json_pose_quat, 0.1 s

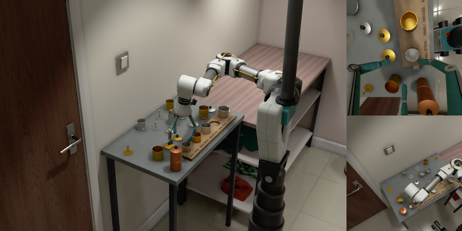R 464 28 95, 13 0 -99, -75 65 -10, 84, tips 0 -48 199, 42 25 200, -42 25 199. Base. Camera -365 1523 1223, 43 -75 -51, -87 -50 0
{"arm": {"position": [0.464, 0.028, 0.095], "rotation": [0.059, -0.417, 0.906, -0.028], "gripper": 0.084, "thumb": [0.000, -0.048, 0.199], "index": [0.042, 0.025, 0.200], "middle": [-0.042, 0.025, 0.199]}, "base": [0.000, 0.000, 0.000]}

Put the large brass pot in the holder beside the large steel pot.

{"arm": {"position": [0.503, 0.074, 0.089], "rotation": [0.025, -0.418, 0.908, -0.011], "gripper": 0.085}}
